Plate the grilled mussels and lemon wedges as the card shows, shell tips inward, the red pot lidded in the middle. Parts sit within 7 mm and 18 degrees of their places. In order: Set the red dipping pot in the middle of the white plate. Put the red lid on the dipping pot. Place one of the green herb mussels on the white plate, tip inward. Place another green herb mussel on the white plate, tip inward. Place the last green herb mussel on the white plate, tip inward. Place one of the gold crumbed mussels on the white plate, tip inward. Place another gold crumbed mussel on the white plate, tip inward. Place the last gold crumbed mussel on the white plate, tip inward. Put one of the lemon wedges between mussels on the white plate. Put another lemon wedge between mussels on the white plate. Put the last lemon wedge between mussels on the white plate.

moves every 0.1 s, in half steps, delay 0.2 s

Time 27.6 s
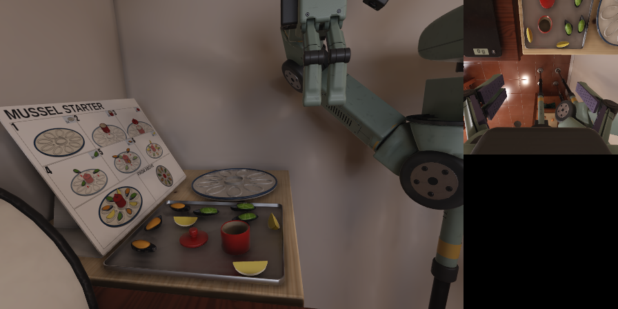C514 R530505339500600500520500598120e550488416

hold
R501500502
R500500504 B500502500
R500500509 B500504500
R502500512e513498511 B500506500
R504500516e519496514 B500508500
R505500520e519498514 B500510500
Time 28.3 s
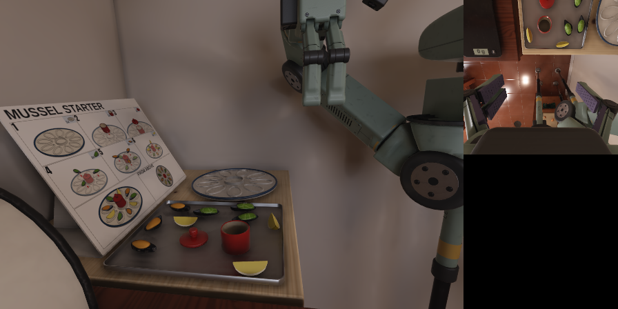C514 R530504340500600500520500598120e550488416

R505500520e520500516 B500512500
R505500525e526500518 B500513500
R506500527e527500519 B500513500
R506500531e530500520 B500514500
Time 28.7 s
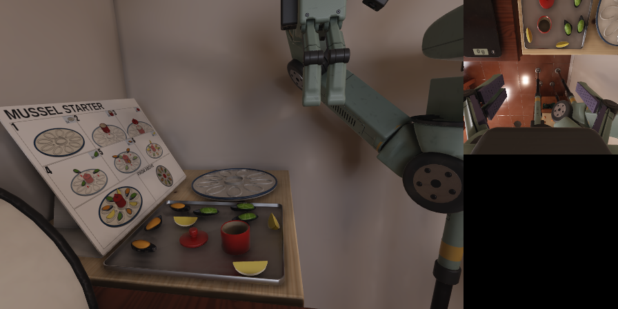C514 R530505340500600500520500598120e554488415

R506500531e532500521 B500516500
R505500529e533500518 B500516500
R506500531e533500518 B500516500
R507500533e535500517 B500515500
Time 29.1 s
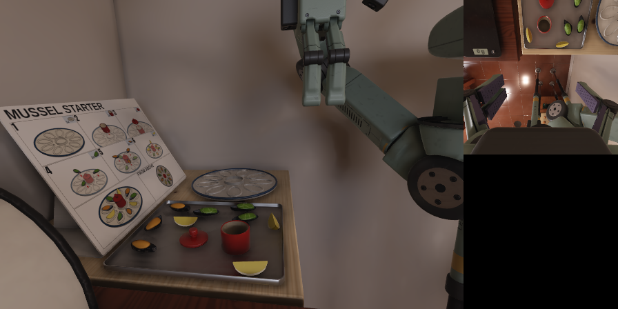C514 R530505340500600500520500598120e559488413

R506500531e535500517 B500515500
R507500528e533498514 B500515500
R507500528e533498514 B500514500
R505500525e529498511 B500512500
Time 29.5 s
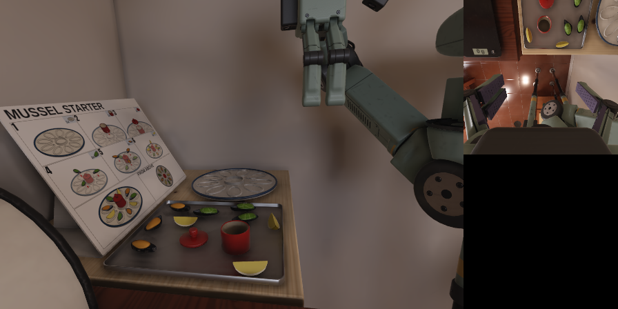C514 R530505340500600500520500598120e565488410

R504500523e525500509 B500511500
R502500520e522500506 B500510500
R502500515e519500505 B500509500
R502500512e514498504 B500506500
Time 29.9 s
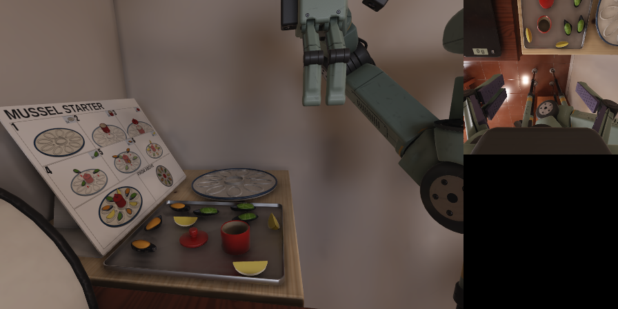C514 R530505340500600500520500598120e571488408

R503500510e511500503 B500504500
hold
hold
hold
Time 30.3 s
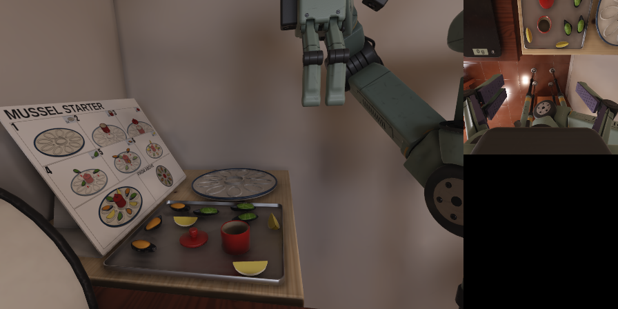C514 R530505340500600500520500598120e573488406

R497504502500502500460
R490510503500502500460
R479526507500504500460
R466544510500508500460
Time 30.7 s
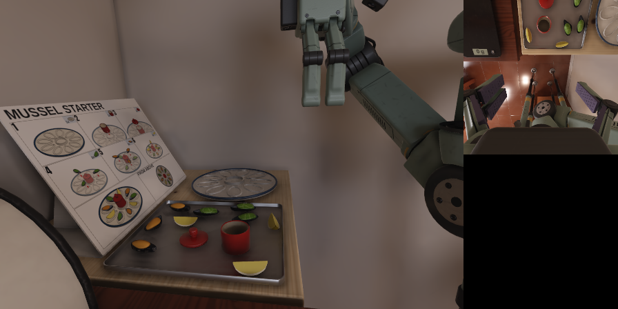C514 R530505340500600500521500598120e573488406

R458558512500510500460e492518511
R455566514500510500465e493520513
R453568515500512500500
R453566515499512503500
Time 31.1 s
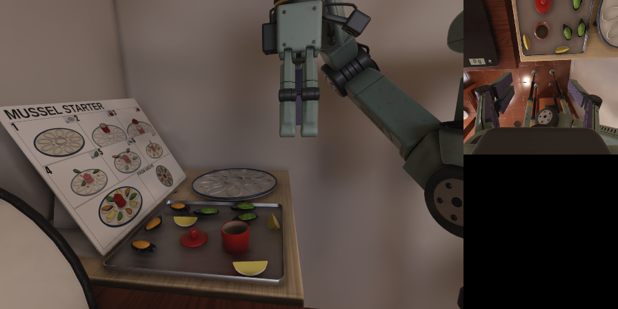C514 R523514342501600500526500597094e572491408

R453566515499510503500
R455566514501510502500
R454566512500512500500e487518505
R454566512500512500500
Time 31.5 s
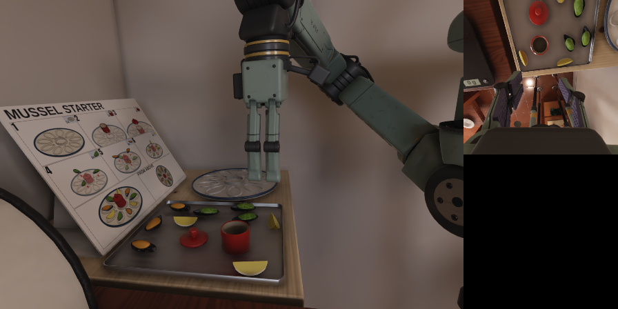C514 R513529346500600500534500594068e569497410

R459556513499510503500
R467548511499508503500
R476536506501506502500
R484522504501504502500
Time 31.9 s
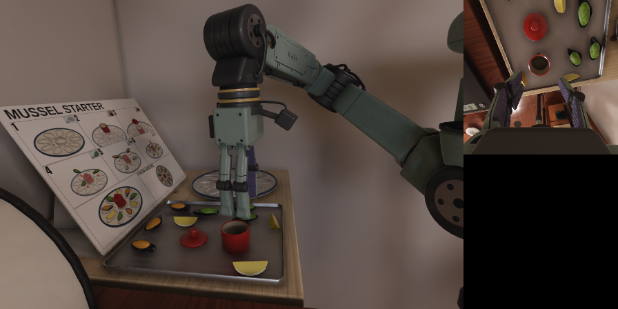C514 R503543348501600500541500591068e565501411

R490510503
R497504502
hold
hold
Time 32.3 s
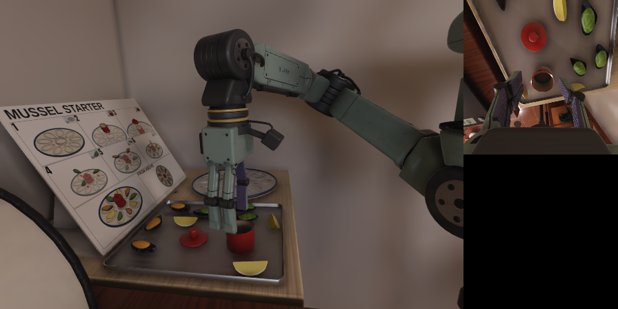C514 R499548350500600500544500590068e563504412

hold
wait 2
R505500502
R513500502
R523500503499500498500
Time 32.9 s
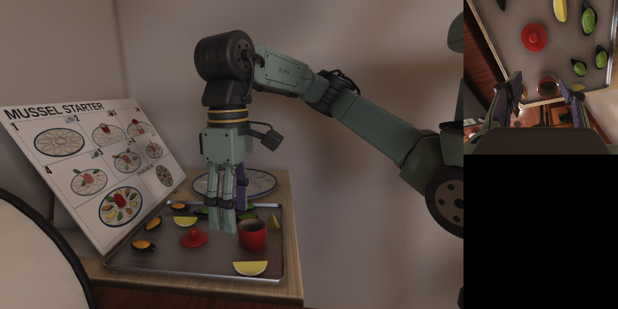C514 R499549350500600500544500590068e563504412

R530500504
R528500505
R523500503
R513500502
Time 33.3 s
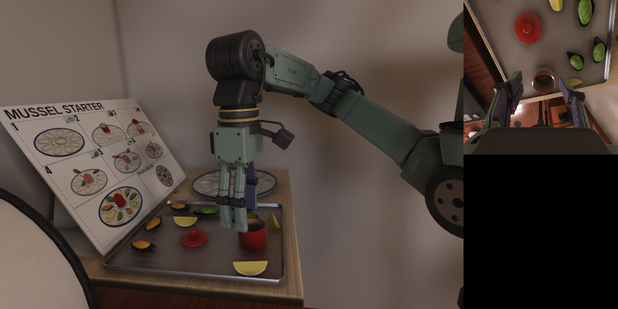C514 R504549350500600500544500590068e566504413

R507500501
hold
hold
hold
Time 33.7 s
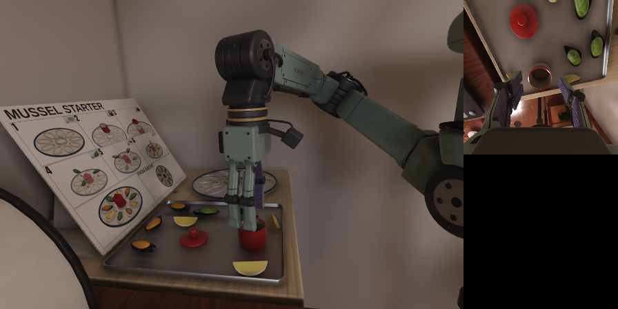C514 R507549351500600500544500590068e569505414

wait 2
R500510500
R499520498e501502502
R499526498
R500528500
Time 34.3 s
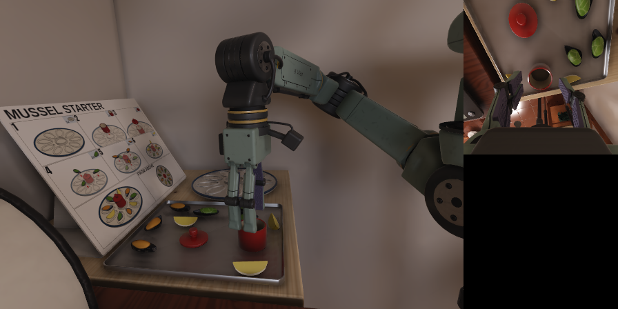C514 R507550351500600500544500590068e569505415

R498524501
R498518501
R500512500
R500506500501500502479
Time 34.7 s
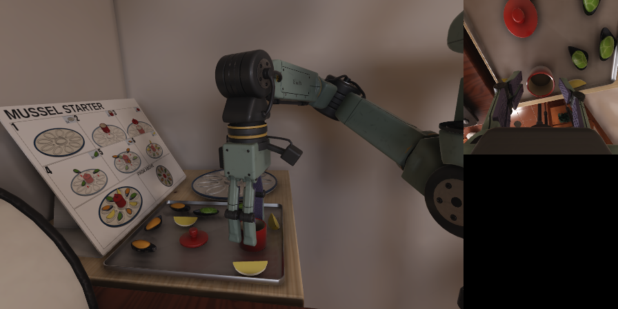C514 R507556351501600500544500590068e569507415

hold
hold
hold
hold
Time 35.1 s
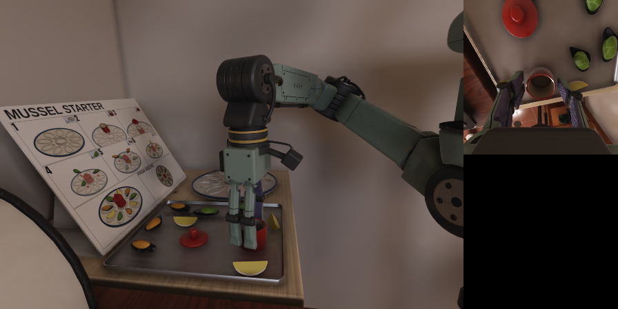C514 R507557351500600500544500590058e569507416

hold
R502498499
R502492499
R499482503
R497466515
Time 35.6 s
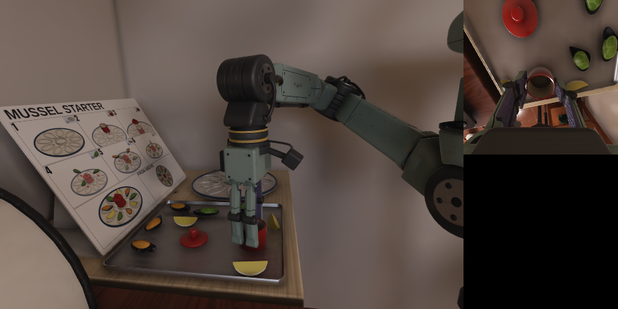C514 R507556351500600500544500590050e569507416

R498454533
R496460562
R492472589e543510515
R492486605e546518518
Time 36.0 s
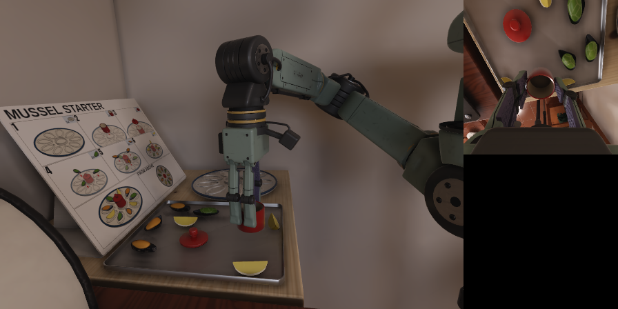C514 R507548356500600500544500590050e571506416

R493496611e542524518
R492502617e538526515
R492502612e540504505
R491500615e538488499
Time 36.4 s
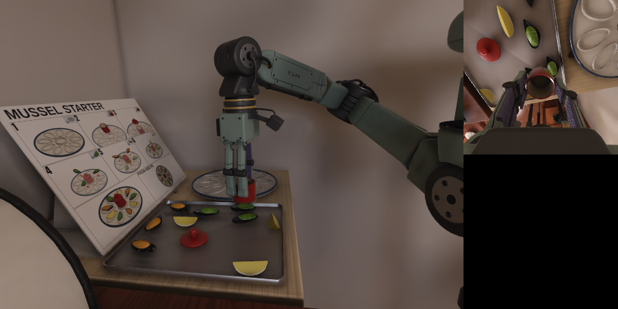C514 R505546379500600499544501590050e581510420

R492498612e525494500
R493500614e514508504
R492504608e505510504
R491510599
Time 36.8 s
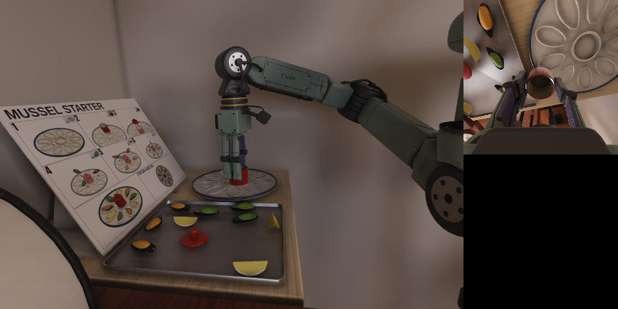C514 R504546404500600499544501590050e588511420

R494514584
R495516560
R495514537
R496508518
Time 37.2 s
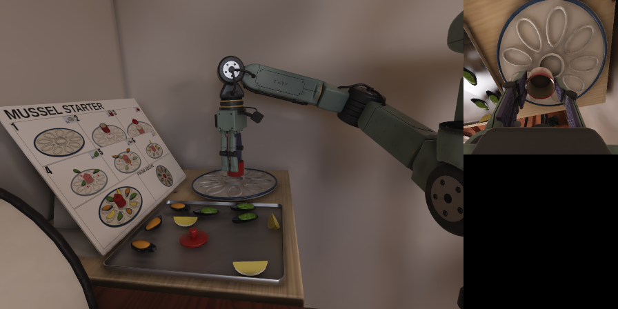C514 R503548425500600499545501590050e589514422

R498504508
hold
hold
hold
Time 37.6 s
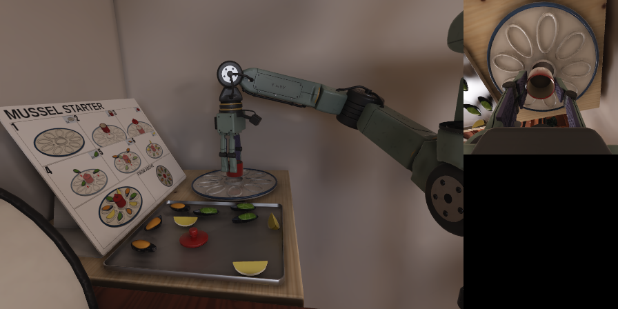C514 R502550429500600500544500590050e588515422

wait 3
R498500501
R497500504
R497500506
R498500505
R498500505
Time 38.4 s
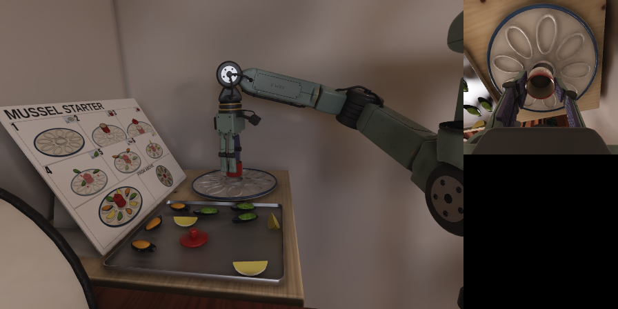C514 R501550429500600500544500590050e588515422

R499508503
R500518500
R500520500
R500516500
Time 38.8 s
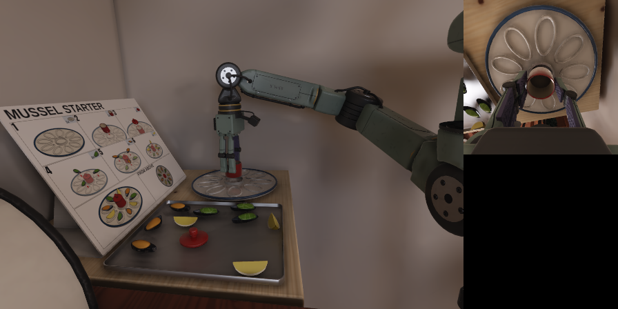C514 R501551430500600500544500590050e587516422

R500512500
R500510500
R500506500
R500504500499500498512
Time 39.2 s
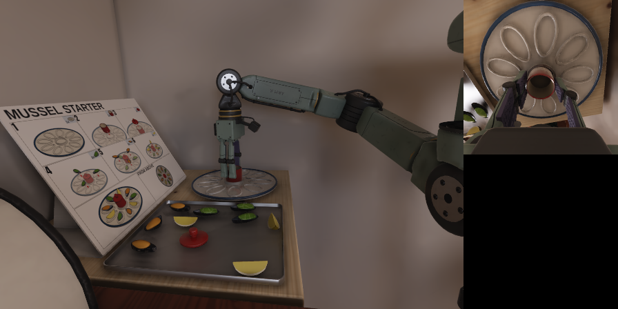C514 R501555430500600500544500590050e588518423

hold
R500502500500500500500
hold
R500498500
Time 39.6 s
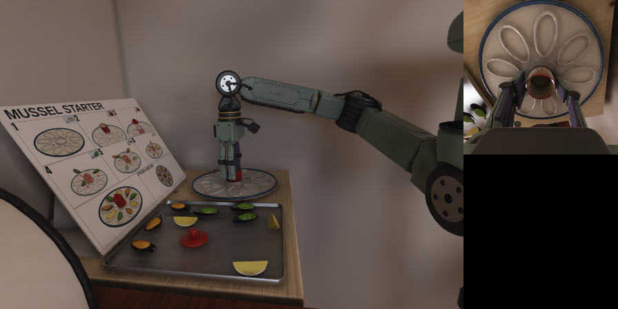C514 R501556430500600500544500590061e588518423

R500492500
R499486498
R499476494500502500500
R497468486500504500472
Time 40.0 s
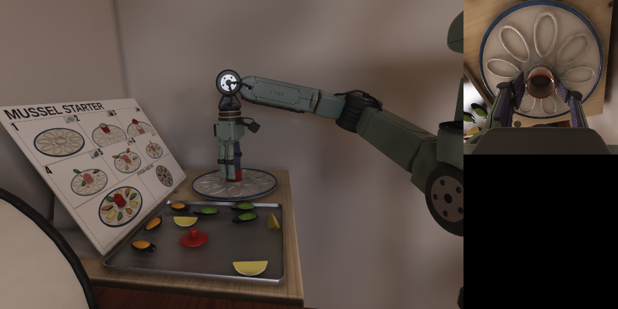C514 R501555430500600500545500590062e588518423

R488472458500508500500
R481486428500514500500
R473494403500518500500
R471498390500522500500
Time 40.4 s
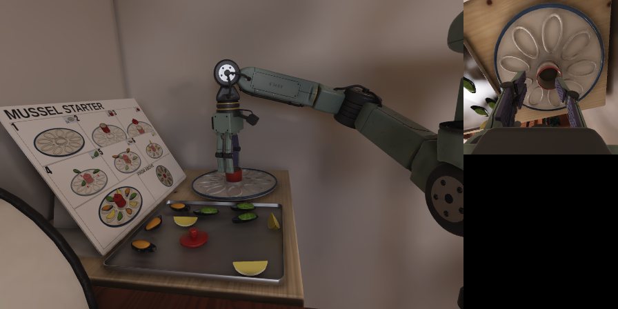C514 R499549423500600500549500587051e586515422

R470500384500524500500
R469500382500524500500
R470500384498524501500e451470477
R469500380497524499500
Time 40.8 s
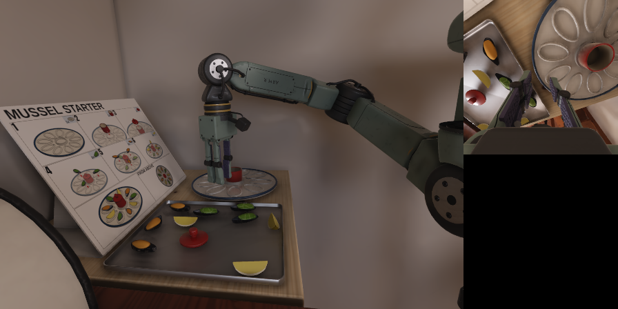C514 R494549402500600501561499579034e579511419

R470500384498522501500
R470500389498522501500
R473504398498520501500e432506476
R477508414498518501500e438516480
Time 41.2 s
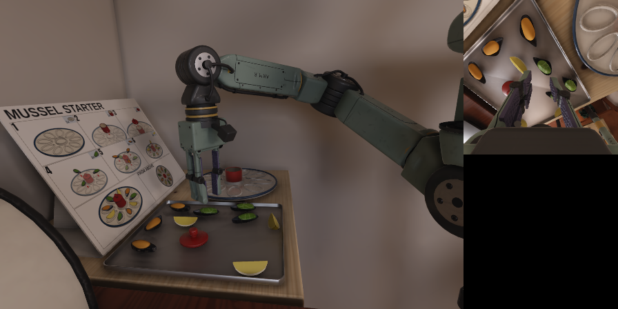C514 R486549373500600500575500566034e567504414

R482512439498514501500
R490510462500508500500
R495506480
R498504492
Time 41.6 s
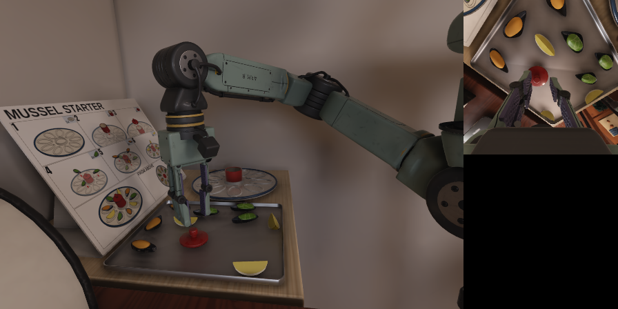C514 R481550357500600500583500556034e554505408

hold
hold
R500500500
hold
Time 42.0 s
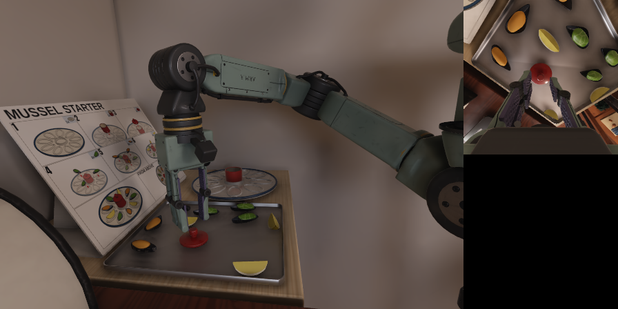C514 R481551355500600500583500555034e553505407

hold
R498512501
R497524502500502500500
R498528501
R500524500
R501516502
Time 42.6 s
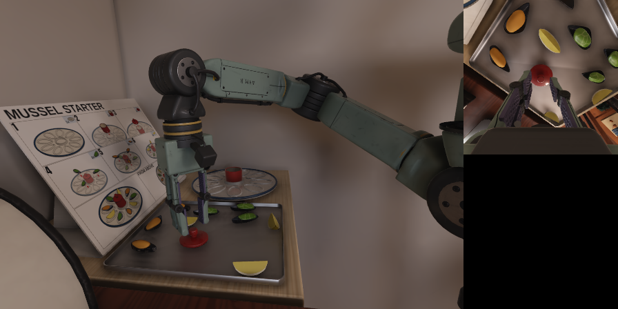C514 R481554355500600500584500555034e552506408

R501506502498500501478
R500502500
R500500500500500500500
hold
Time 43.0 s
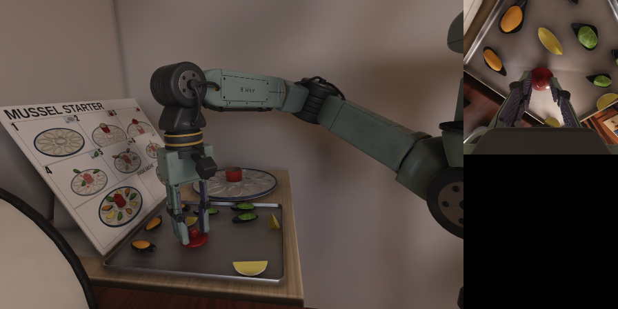C514 R481557355500600500584500555034e553508409

hold
hold
R500498500
R500490500
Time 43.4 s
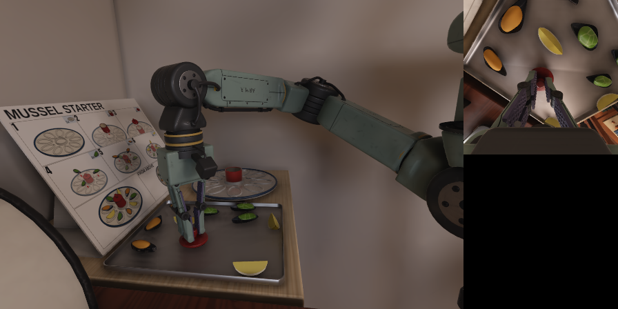C514 R481557355500600500584500555015e553508409

R501480502
R504458516
R509440536
R518438565
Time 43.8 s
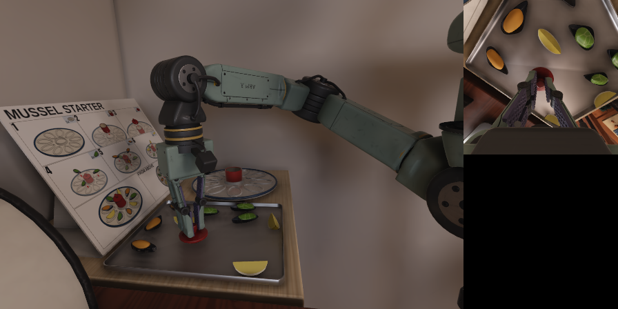C514 R481554356500600500584500555015e553507408

R525450589
R527470602
R529488605
R531498609e558512525
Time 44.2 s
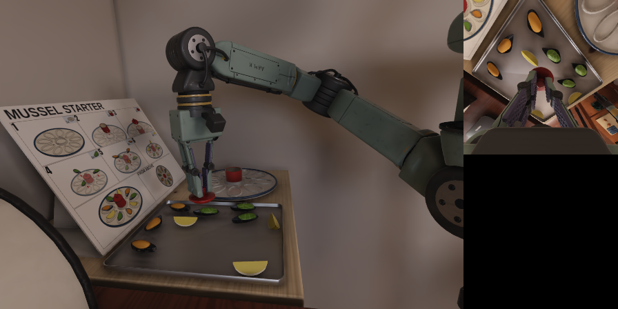C514 R485542371500600499584501555015e561504411

R531500609e556512522
R530502607e549514518
R527502606
R529500605
